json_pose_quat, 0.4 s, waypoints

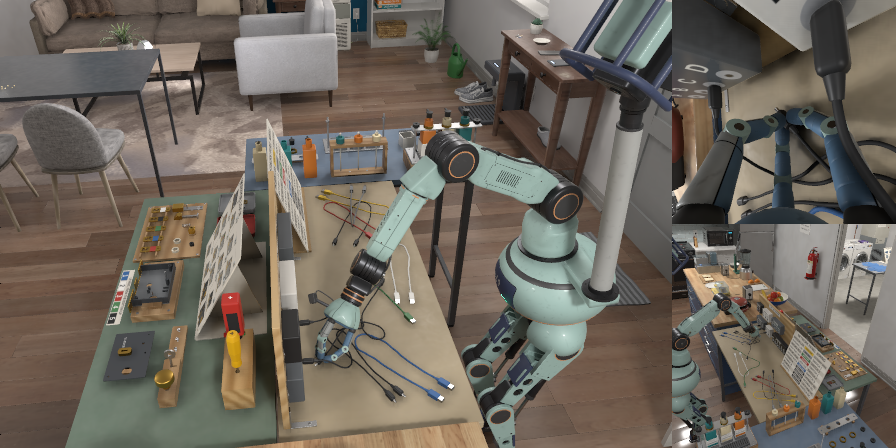R 645 250 881, 54 50 -68, -50 -46 -74, 5, tips 0 -6 145, 12 5 146, -12 4 147. Base. Camera 706 1237 1965, -9 -82 -57, -99 12 -2
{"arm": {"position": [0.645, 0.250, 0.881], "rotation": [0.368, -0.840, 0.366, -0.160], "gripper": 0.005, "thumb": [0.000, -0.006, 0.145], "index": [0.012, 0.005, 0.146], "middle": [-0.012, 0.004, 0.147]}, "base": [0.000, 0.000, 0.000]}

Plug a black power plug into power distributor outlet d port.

{"arm": {"position": [0.635, 0.263, 0.903], "rotation": [0.371, -0.839, 0.366, -0.159], "gripper": 0.000, "thumb": [0.000, 0.001, 0.142], "index": [-0.001, 0.000, 0.140], "middle": [0.002, -0.001, 0.139]}}
